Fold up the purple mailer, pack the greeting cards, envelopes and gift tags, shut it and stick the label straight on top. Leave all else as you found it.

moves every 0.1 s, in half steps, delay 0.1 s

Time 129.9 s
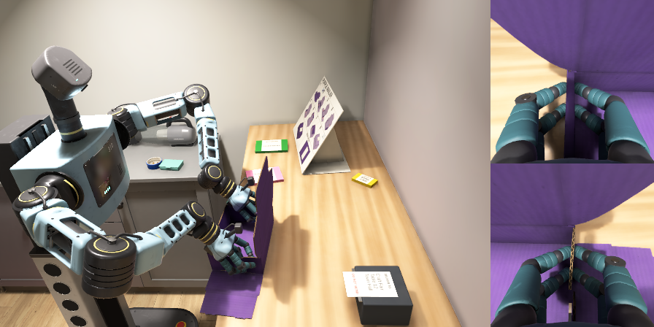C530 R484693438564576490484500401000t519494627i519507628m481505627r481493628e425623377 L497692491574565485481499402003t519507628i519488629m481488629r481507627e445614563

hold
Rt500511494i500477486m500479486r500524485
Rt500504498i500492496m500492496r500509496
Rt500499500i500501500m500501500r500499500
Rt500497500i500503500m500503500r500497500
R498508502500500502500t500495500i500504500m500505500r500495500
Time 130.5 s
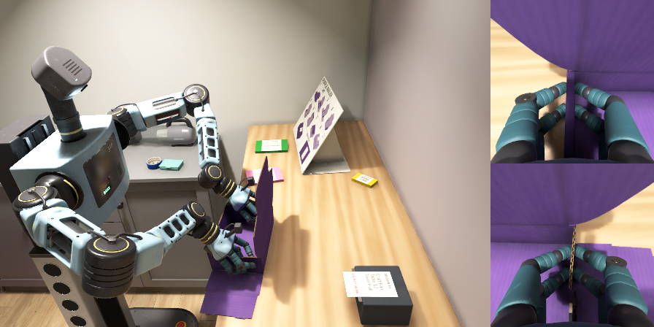C530 R484693438564576490485500401000t519493627i519510628m481507628r481491629e425623377 L497692491574566485481499402003t519507628i519488629m481488629r481507627e445614563

Rt500487502i500511501m500513502r500488501
Rt500487503i500512502m500514503r500488502
R502500500t500490503
Rt500495502m500507502r500493502
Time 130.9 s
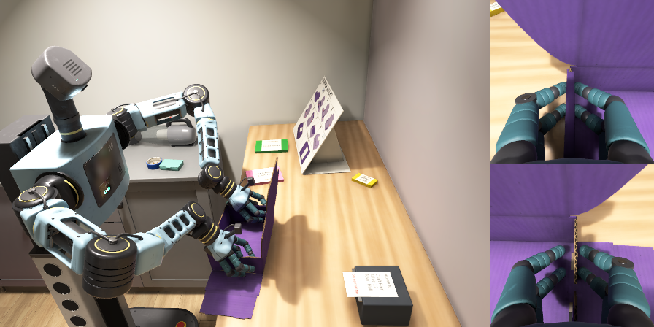C530 R483694438564577490485500401022t519481629i519519630m481518629r481481630e425624377 L497692491574566485481499402003t519507628i519488629m481488629r481507627e445614563

Ri500502501m500506502r500494502
R500496500t500498501
R496468500504500504500m500505501r500495501
R492434499509500509500t500498500i500502500m500506501r500495501
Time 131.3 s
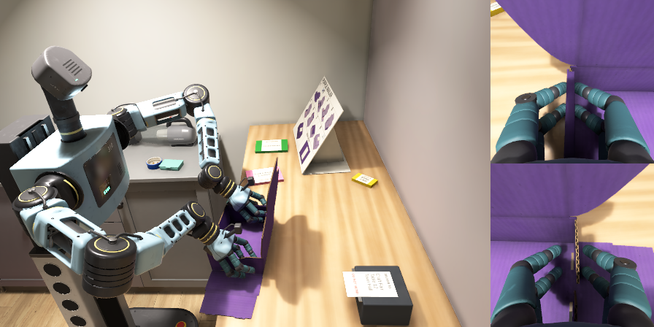C530 R483693438563577490484500401029t519478631i519523631m481523631r481476631e425623377 L497692491574566485480499402003t519507628i519488629m481488629r481507627e445614563

R484404497515500513500m500502500r500499500
R475398490519500518500t500497500i500503501m500502500r500499500
R454420472521498520500i500503500m500500499r500500499
R436454453523498520500t500496500i500504500m500502499r500498499
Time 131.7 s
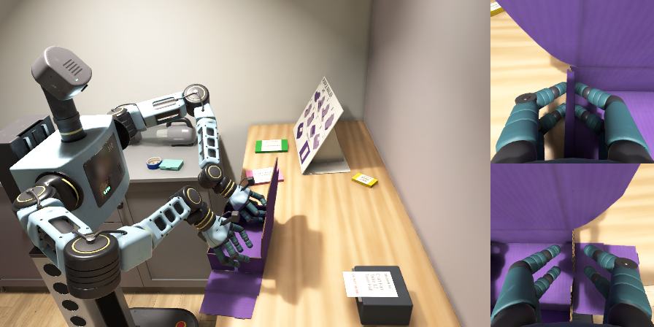C530 R480679437558582497484507402033t519475631i519525631m481526632r481474632e420618372 L497692491574566485480499402003t519507628i519488629m481488629r481507627e445614563

R417488431523498520500i500503500m500502500e386498417
R406512418522500522500t500496500i500504500m500503500r500497500
R399526412524498524500
R399536412526496526500t500497500i500504500m500504500r500497500
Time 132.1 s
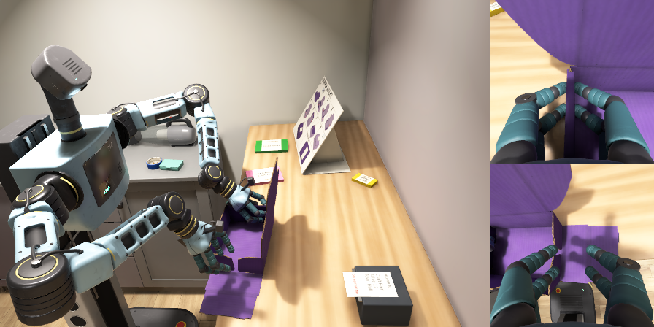C530 R466676426548587508484518403041t519471631i519528631m481528631r481471631e404616359 L497692491574566485480499402003t519507628i519488629m481488629r481507627e445614563

R402554418528496520500
R412574425531498513500t500498500r500497500
R423596436530502496500e338530495
R434608445528506482500
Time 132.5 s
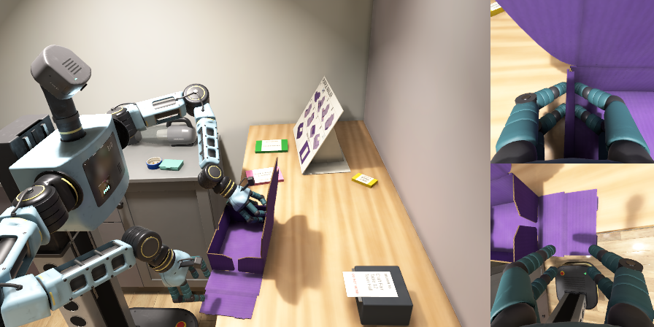C530 R451686413539589524483532407046t519469631i519531631m481531631r481469631e377621351 L497692491574566485480499402003t519507628i519488629m481488629r481507627e445614563

R453610456518510475500
R475606466510510477500
R500592480500508480500
R517574489495506484500
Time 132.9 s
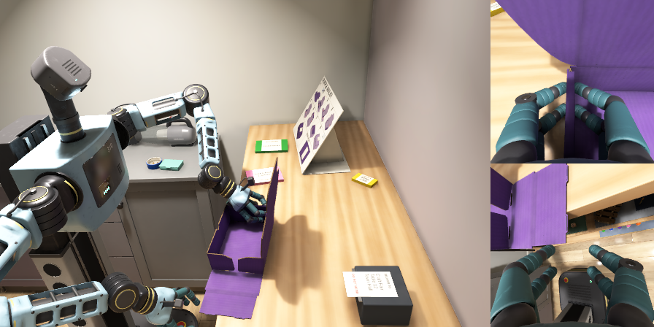C530 R444703406551580530484544411047t519468631i519531631m481531631r481468631e359624352 L497692491574566485480499402003t519507628i519488629m481488629r481507627e445614563

R522538498495504488500
R522500500497500492500
R516460503500496496500
R514432505502492500500
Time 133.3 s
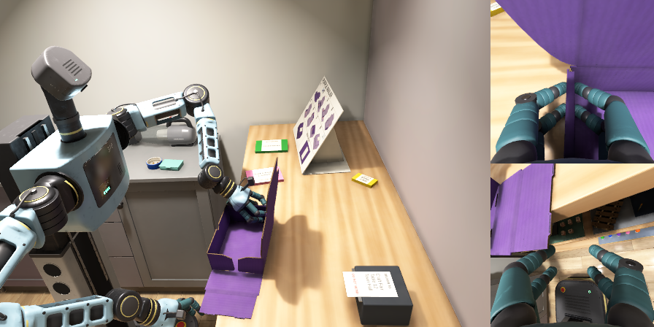C530 R447709405557577528485543411047t519468631i519531631m481531631r481468631e364625351 L497692491574566485480499402003t519507628i519488629m481488629r481507627e445614563

R515412511506486504500
R523404518508482507500
R534402529509480507500
R545406538511480507500 L500524500497502490500
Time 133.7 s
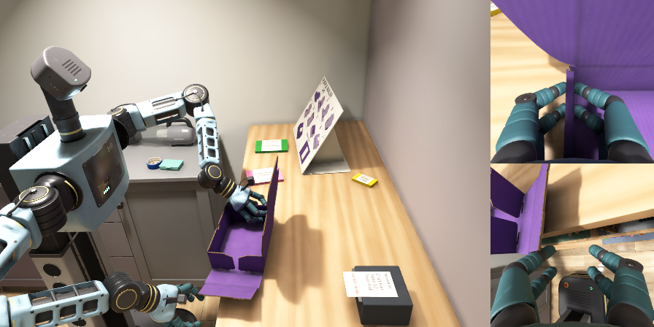C530 R449695406554577534491545411047t518468631i519531631m481531631r481468631e359623352 L497692492574566484480499402003t519507627i519488629m481488629r481507627e445614563

R558416547510480505500t500499500
R568426552508480505500
R576438556504480504500
R580448556502480504500
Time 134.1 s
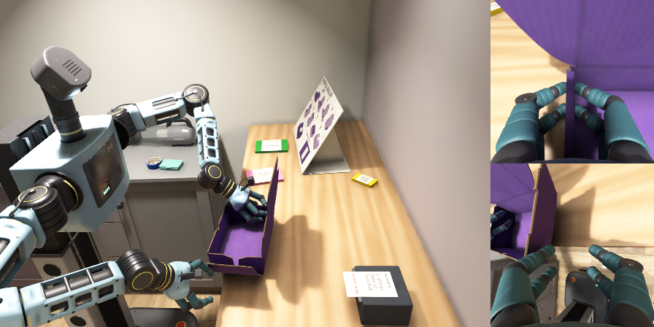C530 R458682414547577543500549413047t519468631i519531631m481531631r481468631e367623351 L497692491574566484481499402003t519507627i519488629m481488629r481507627e445614563

R578460556
R574470556502492502500
R570480558
R568486558500500498500
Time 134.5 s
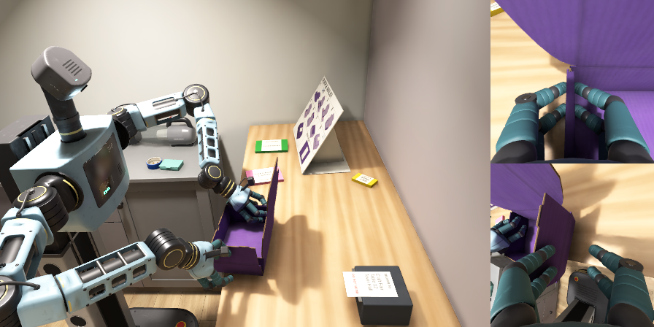C530 R470675423542577547505550413047t518468631i519531631m481531631r481468631e384621352 L497692491574566485480499402003t519507628i519488629m481488629r481507627e445614563

R563494561499500492500
R557502563497500486500
R541514561495500482500
R525524558496502480500
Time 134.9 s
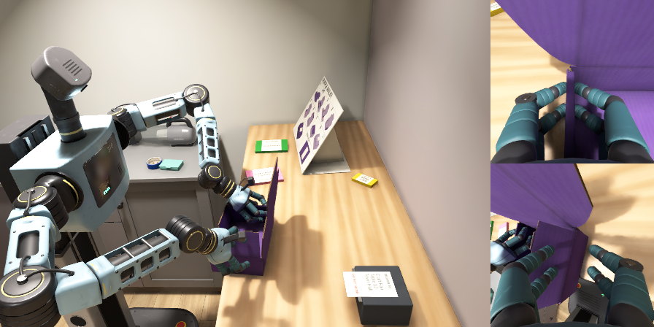C530 R480674432545576547508549413048t518468631i519531631m481531631r481471630e398621356 L497692491574566485481499402003t519507628i519488629m481488629r481507627e445614563

R510532551493502481500r500495501
R501536544491504483500
R499530532481510486500r500494501
R504522522471518490500r500495501
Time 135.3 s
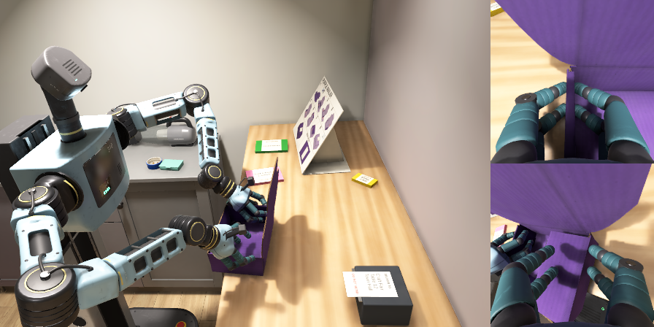C530 R482679440553573543511544411048t518468631i519531631m481531631r481469631e404623359 L497692491574566485480499402003t519507628i519488629m481488629r481507627e445614563

R511514515463524491500
R515512509461528491500t500501500i500499500m500499500r500500501
R516514505461530489500i500500501m500499500r500502500
R516518503461530487500t500503500i500498500m500499500r500505500
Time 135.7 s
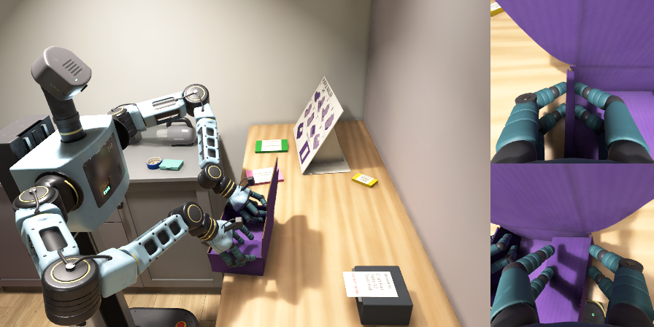C530 R484681442561576521501526403047t518468631i519531631m481532631r481464632e412624364 L497692491574566485480499402003t519507628i519488629m481488629r481507627e445614563

R514522499463528485500m500501500
R514524495467524485500t500505500i500495500m500501500
R511526493473520484500t500501500i500499500m500499500r500501500
R509528491477518484500t500504499i500492499m500492499r500508499
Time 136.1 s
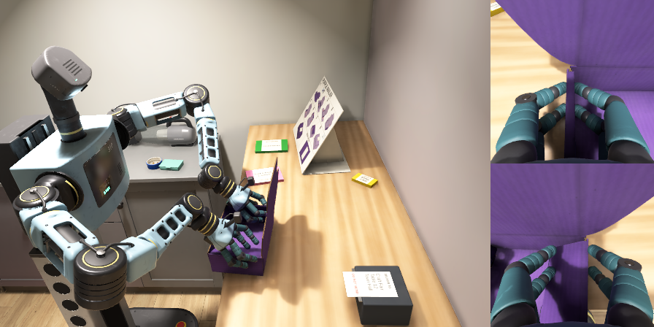C530 R486684441568573497488507401042t518472631i519529631m481532631r481466631e421626373 L497692491574566484480499402003t519507628i519488629m481488629r481507627e445614563

R503532488483512483500t500504499i500492498m500490499r500509499e518518526
R499536488489508485500t500505499i500491498m500490498r500510498e509518515
R497528490493502489500t500505499i500492498m500492498r500509498e502512504
Rt500506499i500490498m500491498r500510498e500508502
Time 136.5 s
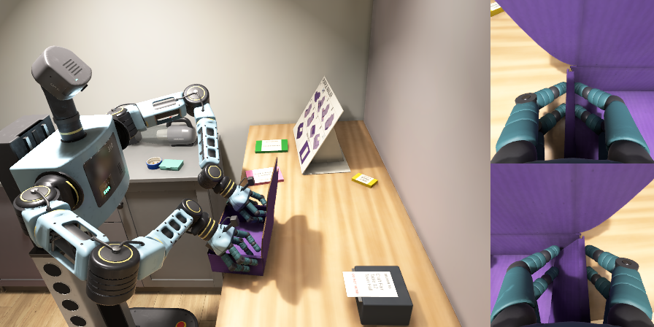C530 R486689440574565487482501402031t518476630i519524630m481524630r481472630e425629377 L497692491574565484480499402003t519507628i519488629m481488629r481507627e445614563

R498510496498500498500t500506499i500490498m500491498r500510498
Rt500507499i500489497m500491498r500511498
Ri500489497m500491498r500511498
Rt500504499i500489497m500490498r500511498
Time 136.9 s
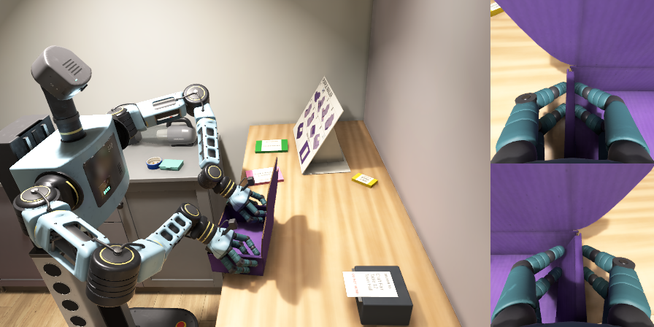C530 R486690439576564486481500402019t518483629i519519629m481519629r481478630e425630378 L497692491574565485480499402003t519507628i519488629m481488629r481507627e445614563

Rt500503499i500488496m500490497r500511497
Rt500503499i500488496m500489497r500511497
Rt500503499i500487495m500488496r500511496
Rt500503499i500486495m500487495r500511496
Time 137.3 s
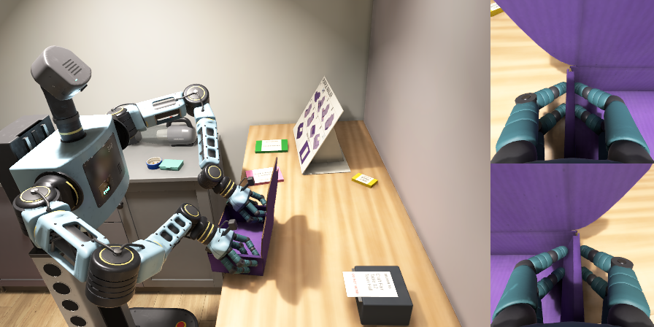C530 R486690439576564486481500402013t518487628i519516629m481517629r481482629e424630377 L497692491574566485480499402003t519507628i519488629m481488629r481507627e445614563

R500504498498500502500t500503499i500485494m500487495r500512495
R499504492496502504500t500503499i500484494m500486494r500514495
R499504490i500484493m500485494r500515494
Rt500504498i500484493m500485494r500518493
Rt500505498i500483492m500485494r500519492
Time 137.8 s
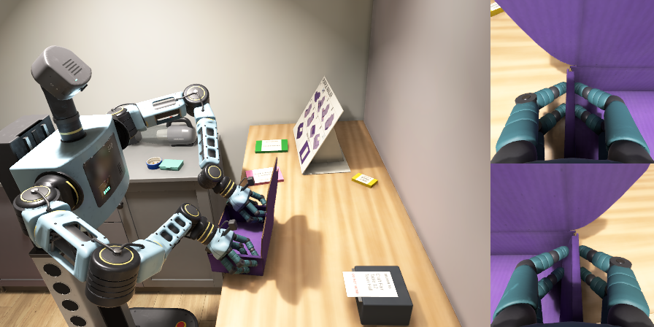C530 R486690438575564484480499402009t518489627i519514629m481514628r481481629e424630377 L497692491574565484480499402003t519507628i519488629m481488629r481507627e445614563

Rt500506497i500483491m500485493r500520491
Ri500482491m500484492r500522490
Rt500507497i500481491m500483492r500523490
Rt500508497i500480490m500482491r500523489
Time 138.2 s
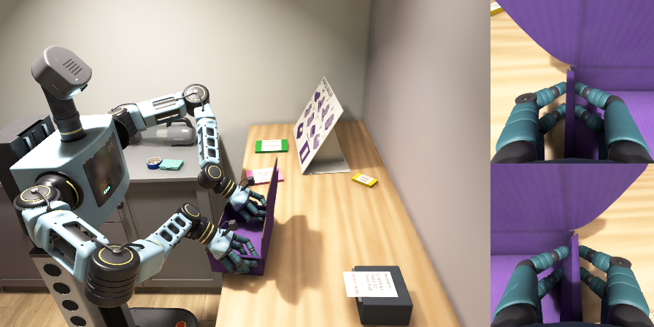C530 R486690438575564484480499402008t519489627i519513628m481513628r481482629e424630377 L497692491574565484480499402003t519507628i519488629m481488629r481507627e445614563

R500502498t500508496i500479489m500481490r500524488
Rt500509496i500478489m500481490r500525488
Rt500510495i500477487m500480489r500526487
Ri500477487m500479489r500526487
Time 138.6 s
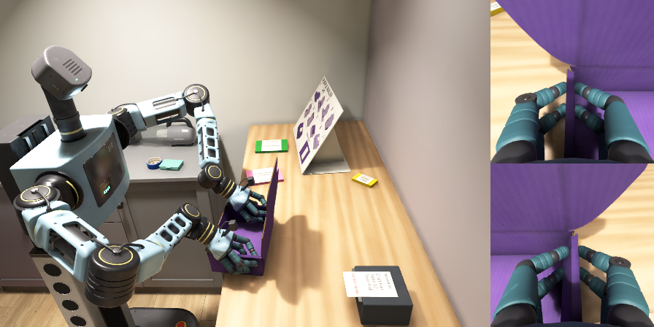C530 R486690437575564484480499402007t519489627i519513628m481512628r481483629e424630377 L497692491574566484480499402003t519507628i519488629m481488629r481507627e445614563

Rt500511495i500476486m500478488r500526486
Ri500475485m500478487
Rt500512494m500478486r500523487
Ri500478487m500480488r500517491
